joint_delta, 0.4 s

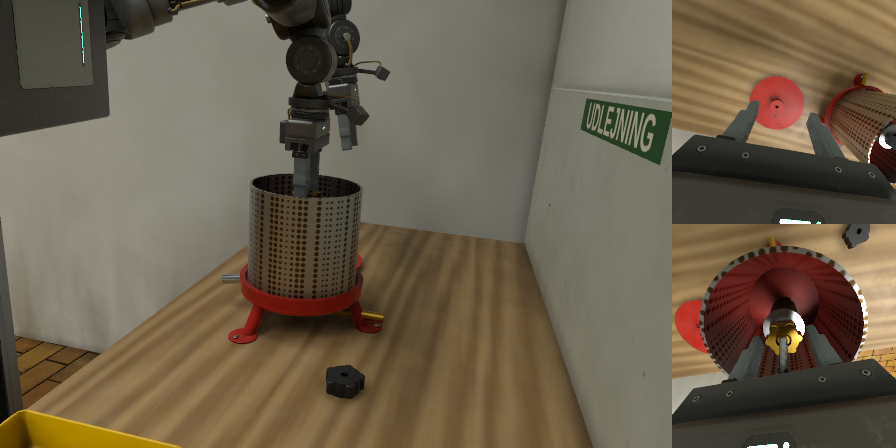R joints 105 -2 -112 81 -70 18 4, 537 -5 229, 0 0 -100, -17 -99 0, 61. L joints 116 30 -123 95 -61 12 -35, 606 259 281, 19 -4 -98, -16 -99 1, 68. Torso joints 746. Base. Camera 600 -858 426, -1 96 -28, 100 3 7

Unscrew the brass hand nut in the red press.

R498501503497498501999500 L501500500500499501500500 B500500500
